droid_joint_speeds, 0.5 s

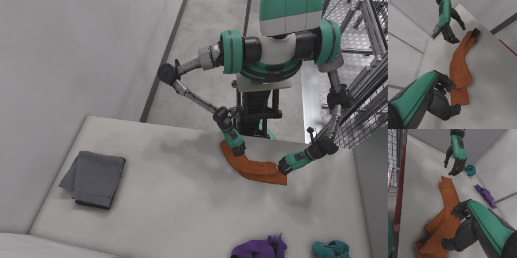R joints -4 75 -18 137 50 -48 19, 349 -195 913, 0 1 -100, 81 58 0, 62, tips 15 8 124, 21 85 125, 4 85 125, -12 86 122, -28 88 109. L joints 38 25 -39 94 65 -76 -51, 480 37 911, 13 -2 -99, -5 100 -2, 38, tips 14 -20 124, 21 -73 125, 4 -74 125, -13 -74 122, -27 -76 109. Torso joints 321. Base. Camera 818 -356 1950, -49 -4 -87, 5 100 -8

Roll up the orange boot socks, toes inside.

[0.00, 0.00, 0.00, 0.00, 0.00, 0.00, 0.00, 0.35, 0.000, 0.000, 0.000, 0.000, 0.000, 0.000, 0.000, 0.000, 0.000, 0.000, 0.000, 0.000, 0.000, 0.000, 0.000, -0.13, -0.01, -0.15, 0.19, -0.10, 0.14, -0.26, 0.60, 0.000, 0.000, 0.000, 0.000, 0.000, 0.000, 0.000, 0.000, 0.000, 0.000, 0.000, 0.000, 0.000, 0.000, 0.000, 0.000, 0.000, 0.000, 0.000]
